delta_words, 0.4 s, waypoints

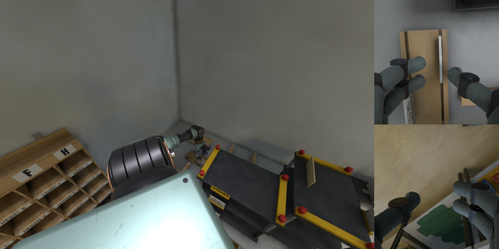R 288 743 -285, 15 98 -9, -22 13 97, 36, tips 0 -27 145, 12 26 147, -12 26 147. L 108 778 568, 20 98 -9, -63 6 -77, 24, tips 0 21 145, 12 -20 147, -12 -20 147. Base. Head 65 40. Camera 1694, 0 64 76, 100 0 0

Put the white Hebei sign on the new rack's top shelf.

R right 0 open 1t500500500i500500500m500500500 L right 3 down 66 near 6 ccw 6 open 1t500500500i500500500m500500500 B500500500
